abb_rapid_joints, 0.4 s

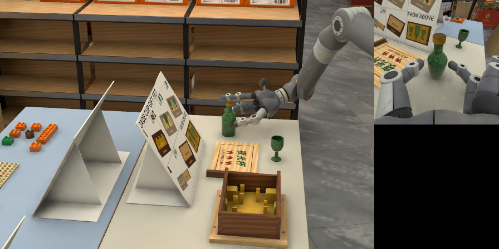R joints 38 76 1 70 56 87 -80, 736 -185 65, 61 73 -31, 77 -64 0, 59, tips 0 -43 176, 30 124 158, 0 39 178, -30 124 158. Torso joints 813. Camera -160 1518 951, 49 -76 -43, -84 -54 -1
MoveAbsJ [37.8,76.0,0.7,69.9,55.5,87.3,-80.1], vmax, fine, tool0;
g_MoveTo 58.7;
Set_thumb [0.0,-43.4,175.5];
Set_index [30.3,123.9,157.7];
Set_middle [0.0,38.6,177.6];
Set_ring [-30.3,123.9,157.8];
Set_torso [813.4];

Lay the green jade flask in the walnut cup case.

MoveAbsJ [37.0,77.0,1.1,69.2,56.9,85.9,-79.8], vmax, fine, tool0;
g_MoveTo 62.4;
Set_thumb [0.0,-44.2,175.9];
Set_index [30.3,123.2,158.0];
Set_middle [0.0,42.0,178.1];
Set_ring [-30.3,123.2,158.0];
